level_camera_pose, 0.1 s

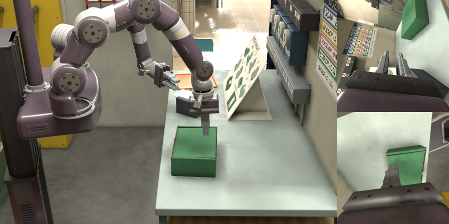R 105 731 1329, 7 100 -1, -99 7 8, 0. L 8 740 1757, 60 13 -79, -12 99 7, 24. Base. Camera 909, -1 44 90, 100 3 0
R526683582507600499401507508000 L502685689560513421488599507024 B500500500

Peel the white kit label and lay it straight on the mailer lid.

R526683582507600499401508508000 B499553495
